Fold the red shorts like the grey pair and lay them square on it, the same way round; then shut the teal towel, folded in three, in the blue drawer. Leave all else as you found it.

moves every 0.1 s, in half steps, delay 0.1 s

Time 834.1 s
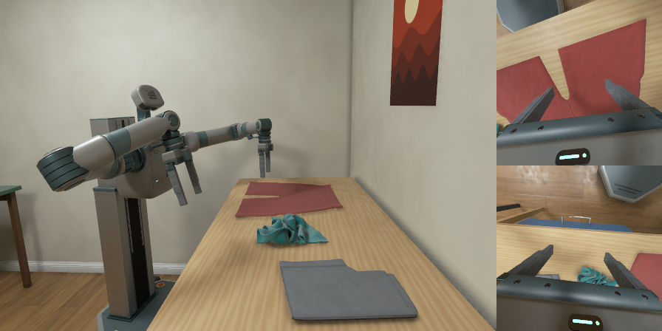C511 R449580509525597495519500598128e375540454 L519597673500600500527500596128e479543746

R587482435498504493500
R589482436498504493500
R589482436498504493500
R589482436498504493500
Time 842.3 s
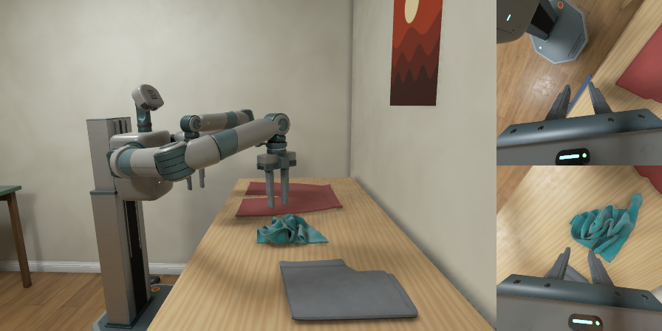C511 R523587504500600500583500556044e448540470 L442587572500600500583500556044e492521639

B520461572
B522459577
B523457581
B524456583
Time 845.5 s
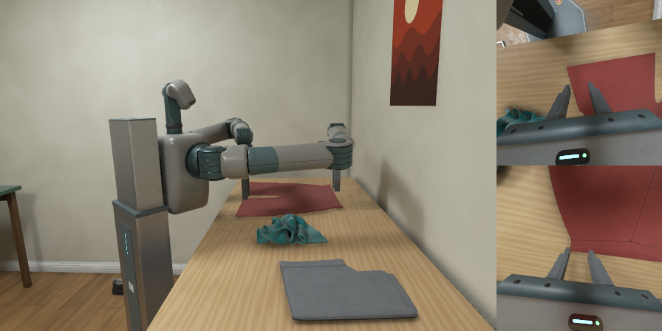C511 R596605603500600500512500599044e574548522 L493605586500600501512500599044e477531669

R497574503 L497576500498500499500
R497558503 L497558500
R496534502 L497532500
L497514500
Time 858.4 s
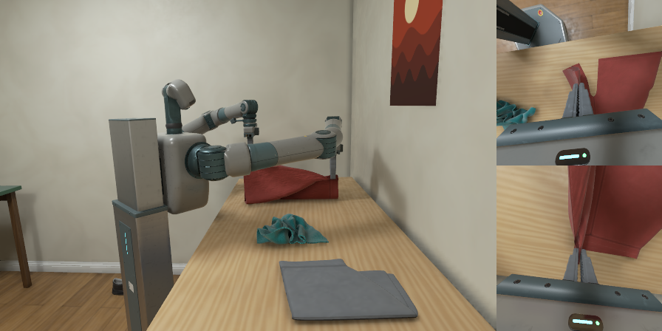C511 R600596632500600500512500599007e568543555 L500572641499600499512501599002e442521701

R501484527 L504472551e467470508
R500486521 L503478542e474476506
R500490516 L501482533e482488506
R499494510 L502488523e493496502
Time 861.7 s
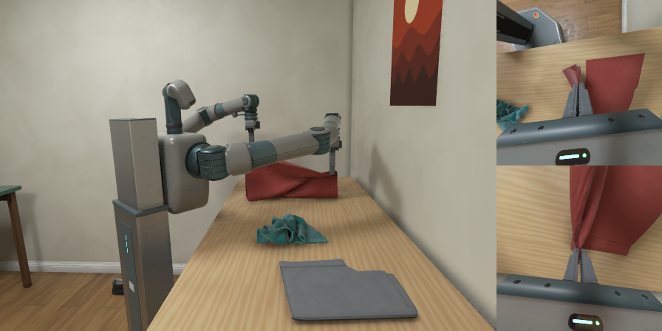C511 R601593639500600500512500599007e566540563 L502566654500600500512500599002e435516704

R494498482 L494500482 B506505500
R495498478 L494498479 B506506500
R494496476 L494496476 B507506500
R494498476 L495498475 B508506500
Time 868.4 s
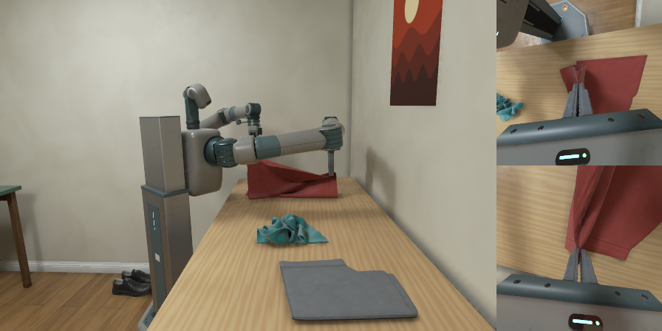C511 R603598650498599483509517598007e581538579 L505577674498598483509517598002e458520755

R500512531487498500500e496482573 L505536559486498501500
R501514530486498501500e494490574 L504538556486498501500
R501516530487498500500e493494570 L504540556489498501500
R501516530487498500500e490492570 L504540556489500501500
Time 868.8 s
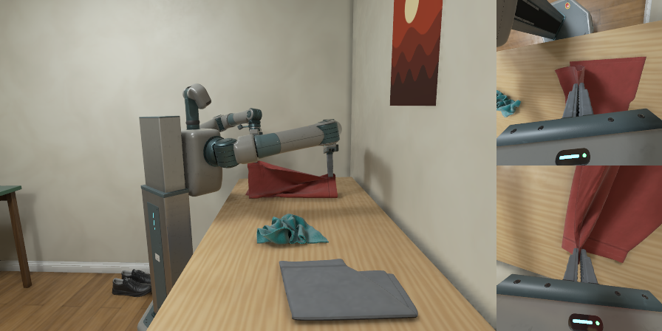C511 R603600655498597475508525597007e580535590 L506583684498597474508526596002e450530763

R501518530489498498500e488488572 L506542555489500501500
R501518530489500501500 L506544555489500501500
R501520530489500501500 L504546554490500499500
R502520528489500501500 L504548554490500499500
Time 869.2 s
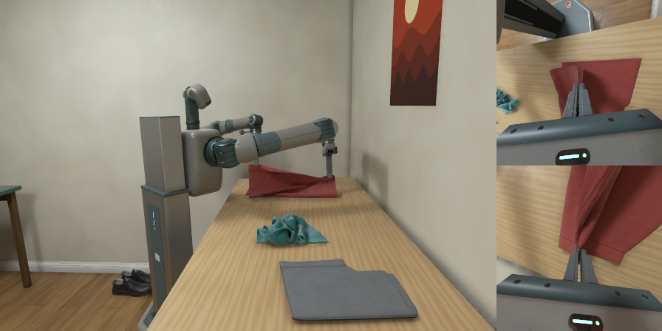C511 R604604660498595468507532594007e579533601 L508590694497594467507533594002e444540768

R502522528490500499500 L504548551490500499500
R501522527489500498500 L505548549489500501500
R501524527489500498500 L505550546489500501500
R500524524487500500500 L505552546489500501500
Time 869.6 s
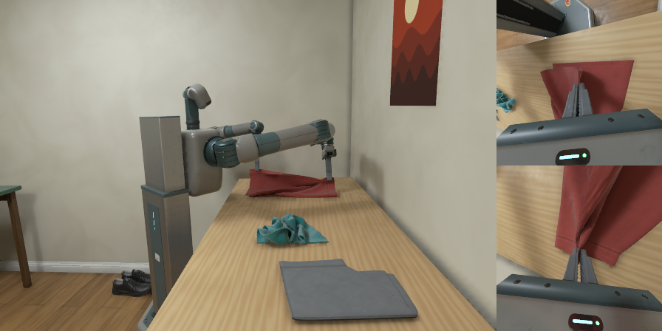C511 R605608665497592462507538592007e577536611 L509599703497592461508539592002e438548772

R502524523489500501500 L503554545490498499500
R502524523489500501500 L503552542490498499500
R500524518490498499500 L503550537492500501500
R498522517493498499500 L504544532492500501500e487530502
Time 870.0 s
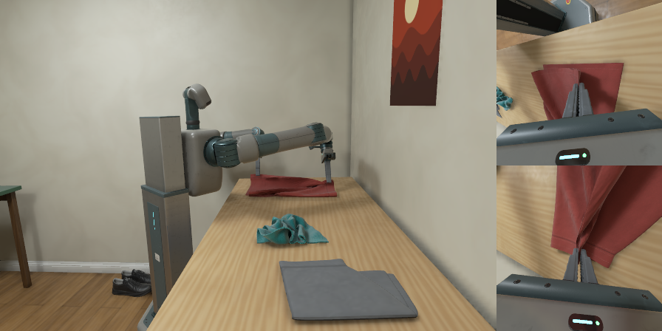C511 R605612670496589455507545589007e574540622 L510608711497589455507545589002e434557773

R500518513493498499500 L502538525494500500500
R501514508494500500500 L503530518494500500500
R500510506 L501520511
R500506503497500500500 L501514508
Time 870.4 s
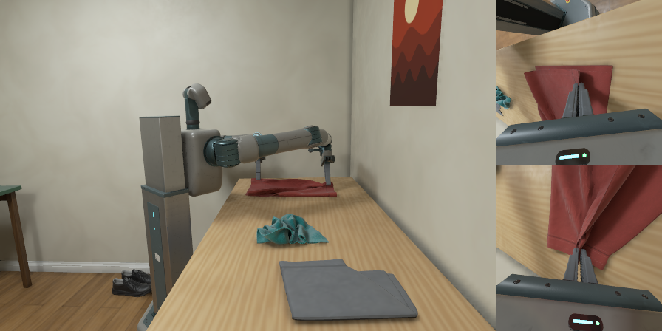C511 R605616673496587451506549587007e571544629 L510615716496587451507549587002e431561774

R499502502498500499500
hold
hold
hold
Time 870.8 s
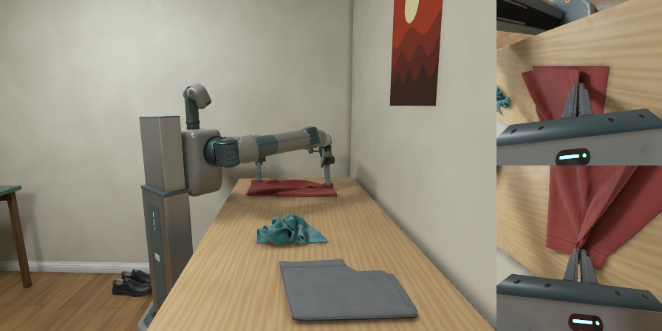C511 R605617673496586450507550586007e570545631 L511617717496587450507550586002e431563774

hold
R498498496
R500498494 L500496497
hold
hold
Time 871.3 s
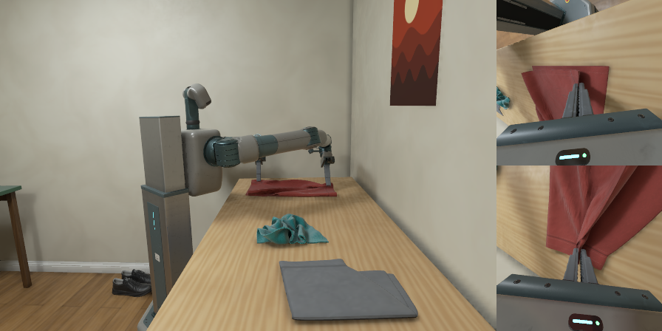C511 R605617673497587450507550586007e570545631 L511617717496587450507550586002e431563774

hold
hold
R498498499500500500533 L498498499500500500538
R498498499503500500500 L497498500503500500500
R499496502506500500500 L497496500506500500500
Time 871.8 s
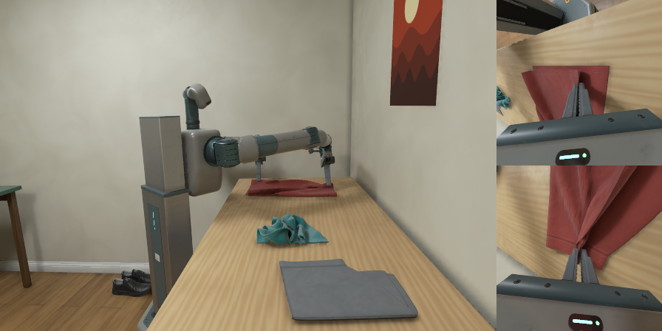C511 R606617673496587450507550586024e570545631 L511617717496587450507550586017e432563774

R497494503508500499500 L497494503508500499500
R498490506511500499500 L498490506511500499500
R499490507514500499500 L498490509514500499500
R501488511518500500500 L500488513517500499500
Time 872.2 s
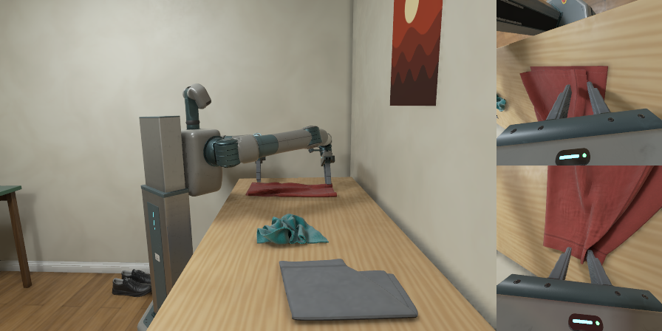C511 R606616674497589454507546589040e571544629 L510616718496589455507545589040e432561774

R501488517521500500500 L500488516520500498500
R502488523523500498500 L500488521523500498500
R502488525523500498500 L501488527523500498500
R499486528524500500500 L502486528523500498500
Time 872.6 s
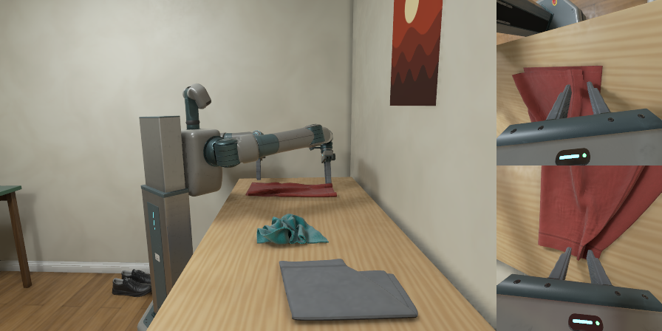C511 R606615677498594465507535594040e573541623 L511615721497594466507535594040e433557774

R499486528525500498500 L502486528523500498500
R501482527525500498500 L502482528525500498500
R501480527525500498500 L501480527525500498500
R502474525524500500500 L502474525525500498500
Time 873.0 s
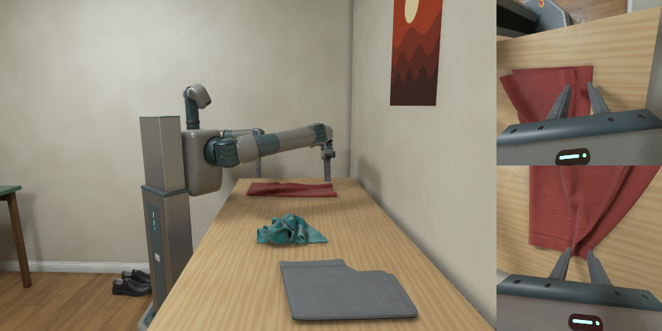C511 R607613682499598479507521598040e575540618 L511612726498598479508521597040e434552773

R500470524524500500500 L502472523523500498500
R502468520520500498500 L502468520521500497500
R500468516518500497500 L500470516517500499500
R500472513514500499500 L500472513514500499500
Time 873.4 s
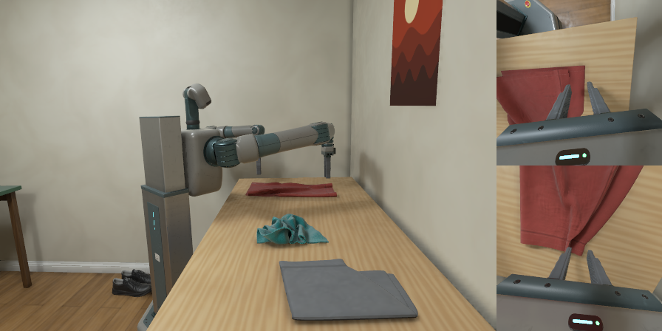C511 R607608686499600492507508599040e577538612 L512608730500600492508508599040e435546772

R498476509511500499500 L499478510513500500500
R499482507508500499500 L499482507
R499488504506500500500 L499488504506500500500
hold
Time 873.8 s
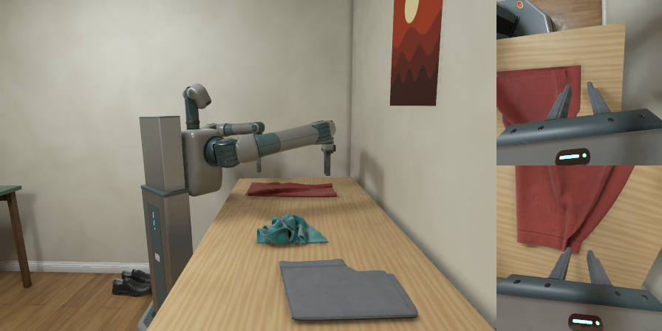C511 R607604688500600499507501600040e577536609 L512604732500600499508501600040e437542772

L499496502
R498496499
hold
hold
hold
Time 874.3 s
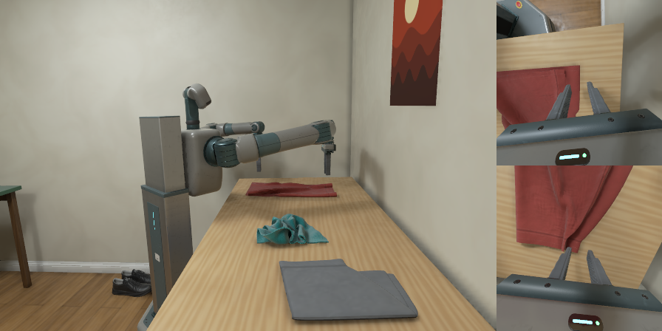C511 R607604688500600499507501600040e578536608 L512604732500600499508501600040e437542772

hold
R497498492501500498461 L497498492500500500460
R494500482 L494500482
R492500464 L492500464e514492493
R489502451 L488502450e518494492
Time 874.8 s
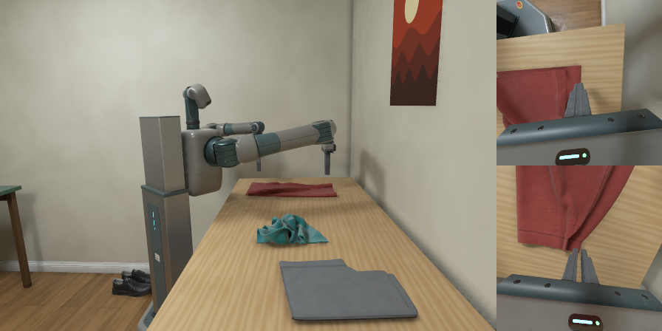C511 R607604687500600500507500600000e578536607 L512604731500600499508501600000e437542771

R489502443 L486504443
R487506441 L485508440501500498500
R487508447 L487512444
R488512453502500501500 L488514450
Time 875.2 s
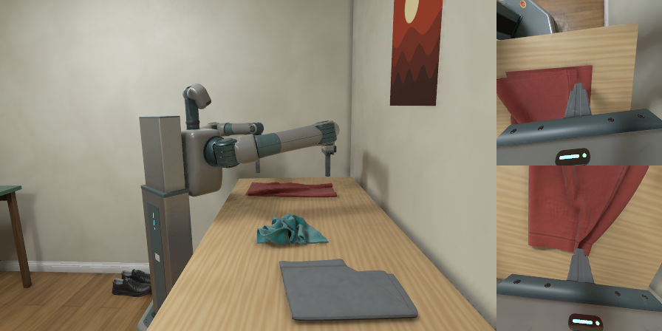C511 R605605678501600500508500600000e580536597 L510605721500600500508500600000e440541770

R490514460e504504461 L488516458
R490518465 L489520464
R489526472 L490530468
R490536475 L489540472
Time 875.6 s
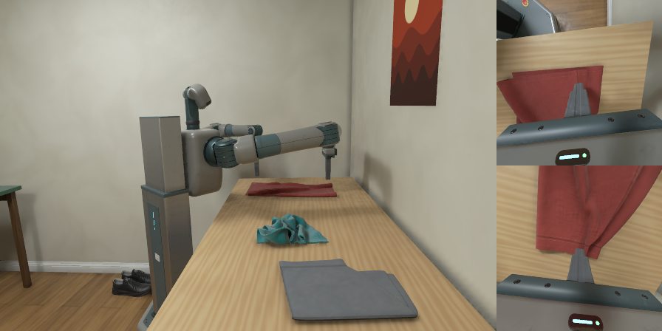C511 R604608671500600501508499600000e581537589 L508608714501600500508500600000e443542769

R492546482 L491548477
R495550485 L493552481
R495542490 L495544488
R495530493 L497532492
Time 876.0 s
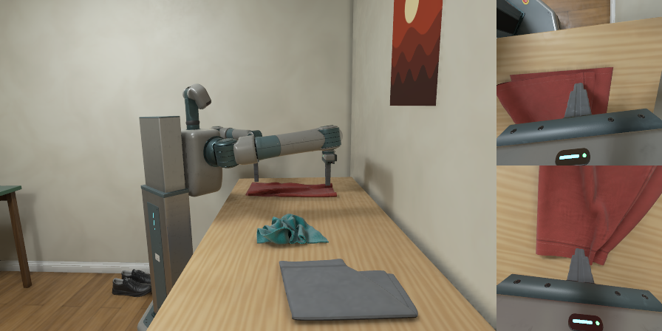C511 R603616668500600501508499600000e581540585 L507617710500600500508500600000e445547768

R497516497 L497516497500500500500
R497504500
L497500500
hold
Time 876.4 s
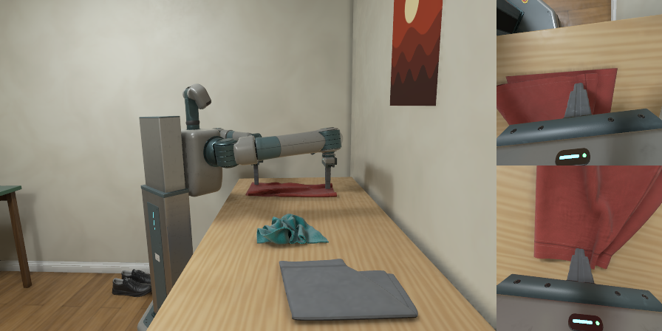C511 R603619667500600501508499600000e582542584 L507620710500600500508500600000e446550768

hold
hold
hold
hold
R496496502
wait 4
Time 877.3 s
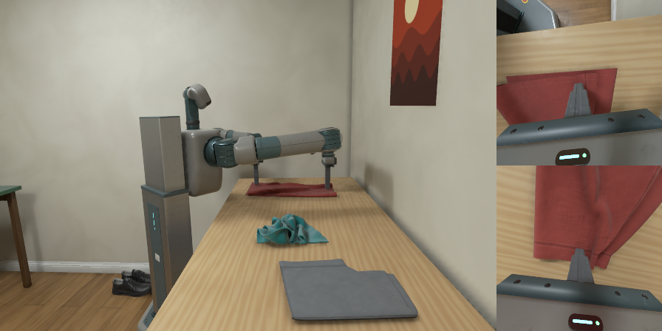C511 R603619667500600501508499600000e582542584 L507620710500600500508500600000e446549768

R499498504
R499498510 L498500499
R500498518 L498502499
R500498524 L497504500
R502498528 L497504500
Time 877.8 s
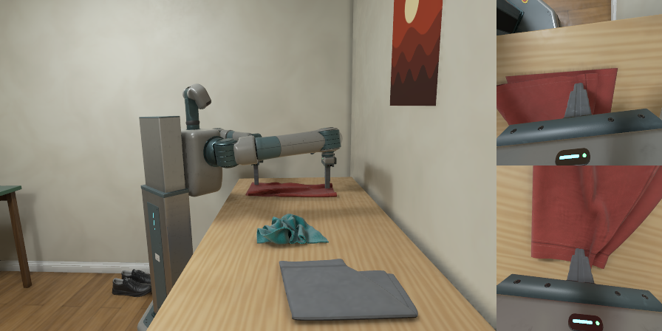C511 R603619669500600501507499600000e582542586 L507620709500600500508500600000e446550768

R502498528498502499500 L497504500
R501498530 L497504500
R502498531 L497504500
R502500531 L497504500
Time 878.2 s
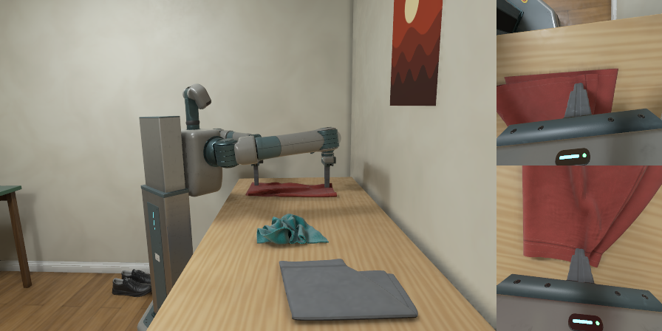C511 R604619674500600500508500600000e581543592 L507621710500600500508500600000e446550768

R501498530
R500498524 L498502499
R500498518
hold
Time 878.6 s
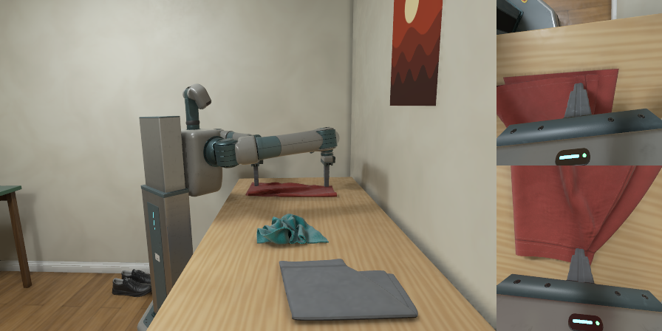C511 R604619679500600500508500600000e581543597 L507622710500600500508500600000e446551768

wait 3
L497500500
hold
hold
L498500499
hold
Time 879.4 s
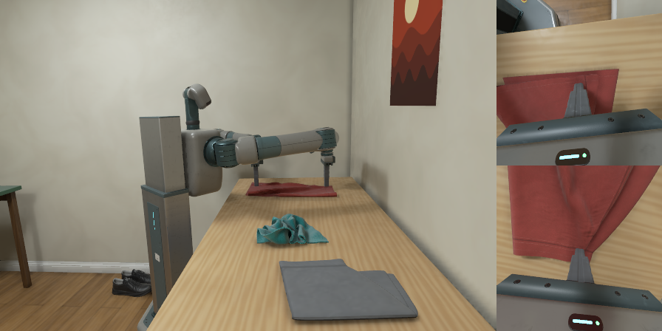C511 R604619680500600500508500600000e580543598 L507622710500600500508500600000e446551768

hold
L499500502
L499500504
L499500510
L498500517
L499500523
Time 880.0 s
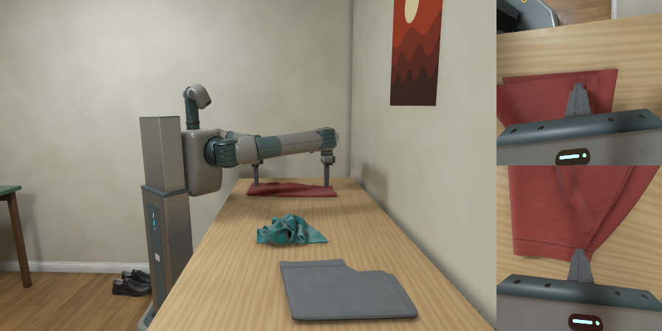C511 R604619680500600500508500600000e580543598 L507622711500600500508500600000e445551768

L499500526
L499500528
L499500528
L498500527
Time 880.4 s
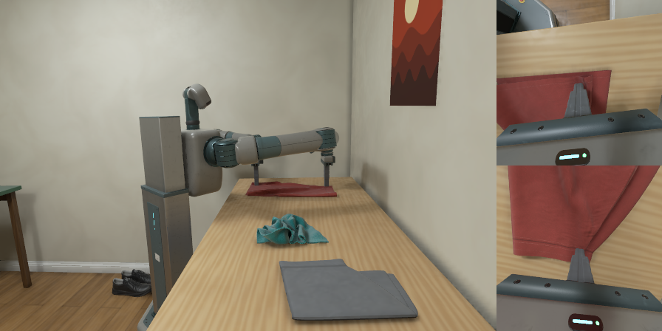C511 R604619680500600500508500600000e580543598 L507622715500600500508500600000e443551769

L499500526
L499500523
L498500517
L498500511
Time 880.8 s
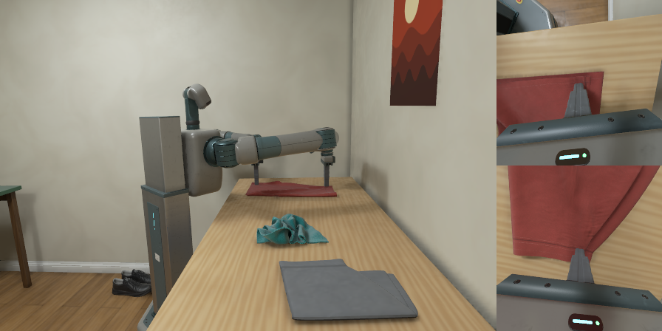C511 R604619680500600500508500600000e580543598 L507622719500600500508500600000e440551771

hold
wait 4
R497500500
hold
hold
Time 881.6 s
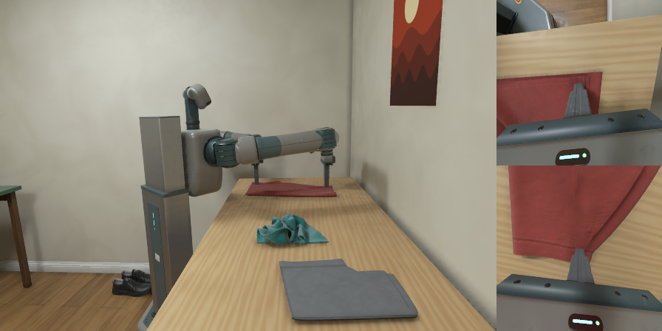C511 R604619680500600500508500600000e580543598 L507622720500600500508500600000e439551771

R498500499
R498502499
hold
R498502499
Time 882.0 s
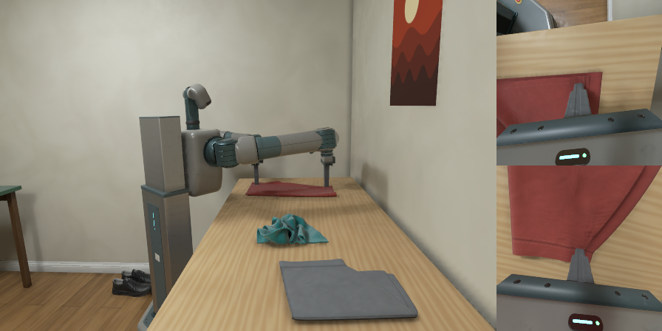C511 R604620680500600500508500600000e580543598 L507622720500600500508500600000e439551771

hold
R497502500
R497500500
hold
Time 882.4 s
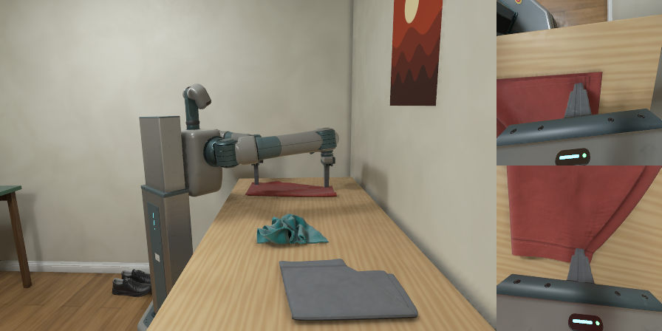C511 R604620680500600500508500600000e581544598 L507622720500600500508500600000e439551771

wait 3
R497500500
R499500502 L497500503
R497502503 L498500506
R500502506 L498500514
R498502509 L497500519
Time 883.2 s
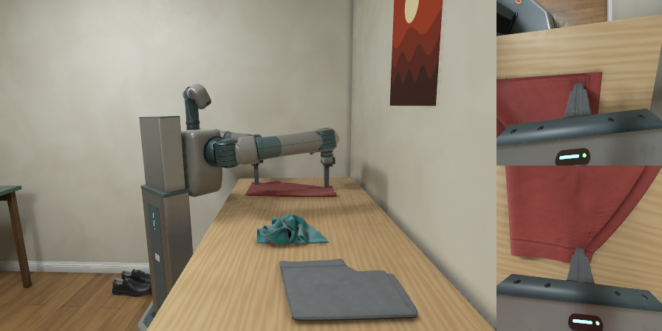C511 R604621680500600500508500600000e580544599 L507622720500600500508500600000e439551771

R499500510 L498500524
R498500511 L498500524
R501500511 L498500524
R501502511 L498500524
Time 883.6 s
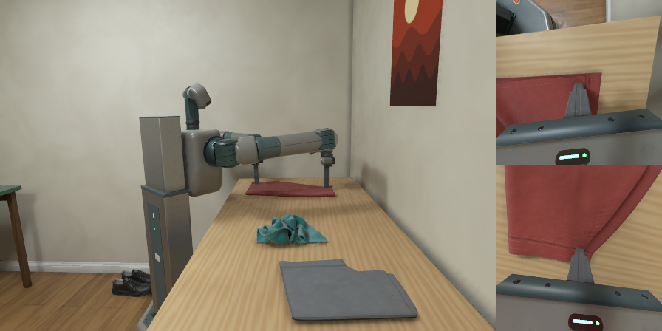C511 R605621682500600500508500600000e580544600 L507622724500600500508500600000e437552772

R500502513 L498500524
R498502511 L498500524
R498502509 L497500519
R499502504 L497500513
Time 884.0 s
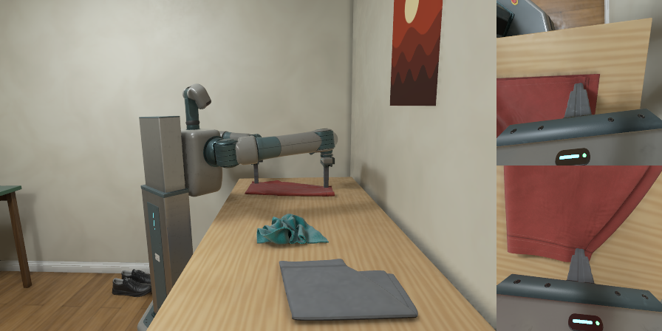C511 R605622684500600500508500600000e580545603 L507622728500600500508500600000e435552773

R500500503
hold
L499500502
hold
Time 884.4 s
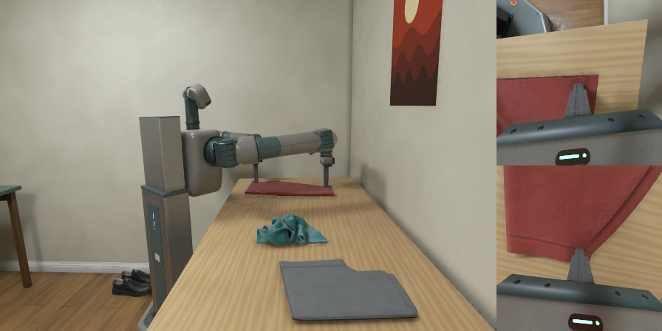C511 R605622685500600500508500600000e580545604 L507622730500600500508500600000e434552773

R498500499 L499500502
hold
R498496499 L499496502
R498488499500502500500 L500488500
R497472500500504500500 L501472498502504501500
R496452499500506500500 L504452498502508501500
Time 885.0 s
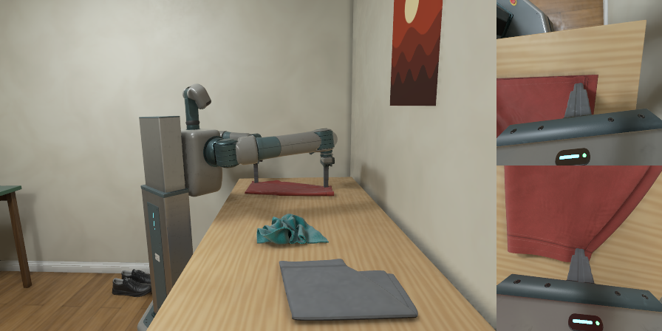C511 R605621685500600500509500600000e580545604 L507622730500600500508500600000e434551773

R493434499500510500500 L507434495500512500500
R489426501502516501500 L511426496500516500500
R483430504502522501500 L515432495498522499500
R479442506502528504500 L520442498500528497500
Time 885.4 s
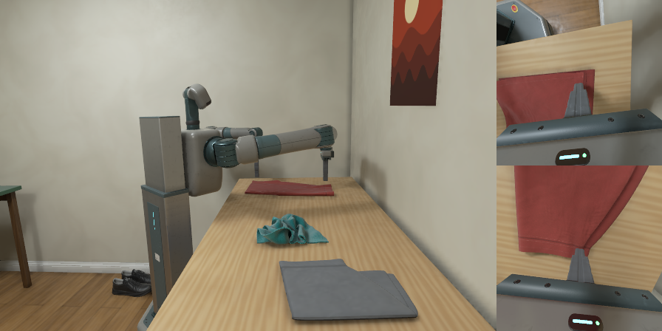C511 R604611685500600500516500599000e579540603 L509611730500600500515500599000e435546773

R475452510502534504500 L524452500498534496500
R470460514503536505500 L527458502497536495500
R465462520505536504500 L529462503495536496500
R458464522505536504500 L532464506495536496500e514488493
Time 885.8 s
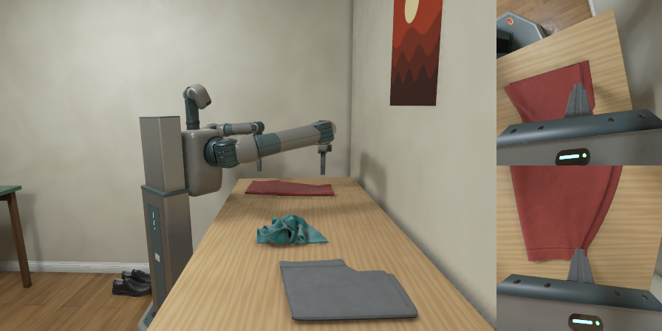C511 R600603687498600502535499594000e579536603 L513603730502600498534501594000e437543771

R452466525503536505500 L535466509497536495500e518490492
R448468530503536505500 L538468511497536495500e518492492
R444470534503536505500 L539472515497536495500e522498490
R438474539503536505500 L543474518497536495500e522500490
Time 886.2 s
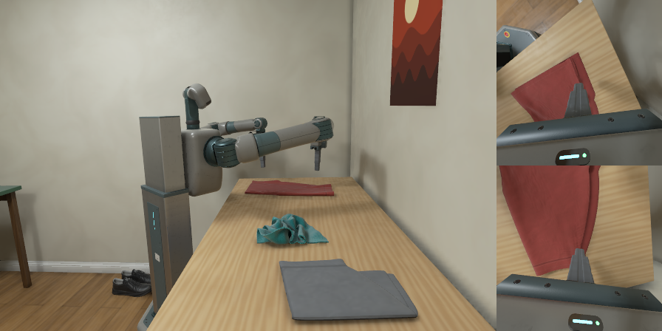C511 R592598692496600505554498584000e578533604 L519598731504600495554502584000e440540770

R434476541503536505500 L545478518497536495500e527498487
R428480544505536504500 L547478519497536495500
R423482547506536505500 L550482522497536495500
R419484552506536505500e486482538 L553482524497538495500
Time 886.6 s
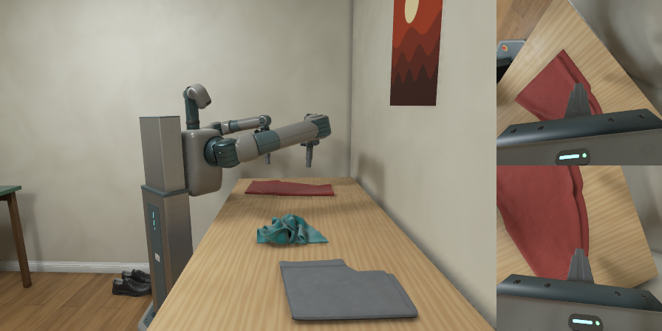C511 R581594699495600508571498571000e577530608 L528594735505600492570502571000e444540768

R415486553505536507500 L553486527497536495500
R412488556503536505500 L555490528498536493500
R416492552503532505500 L553494527498532493500
R424492548505528504500 L549496523497528495500
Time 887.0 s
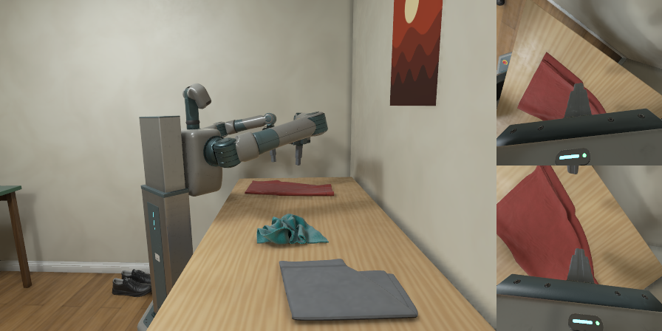C511 R567592708494599512584499554000e574527614 L537592740506599488584502554000e450540765

R442494537503520503500 L537496518498520496500
R458496525502514501500 L525496511500514497500
R474498515502508501500 L513496506500508497500
R486498507 L506498502
